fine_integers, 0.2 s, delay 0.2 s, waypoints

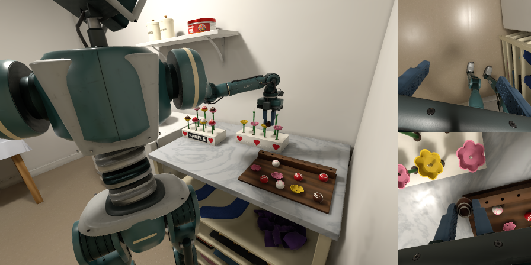R 173 -668 176, -1 0 -100, -89 -46 1, 25. L 473 317 269, 0 0 -100, 0 -100 0, 110. Base. Camera -513 -33 508, 87 -32 -38, -38 -92 -8
17323,-66788,17568,26831,-16247,-92,2524,47333,31719,26916,-31411,-14,5,11000,0,0,0

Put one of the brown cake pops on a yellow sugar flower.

28153,-66571,18019,26917,-16315,-50,2327,47334,31713,26896,-31418,-15,4,11000,-20,47,4
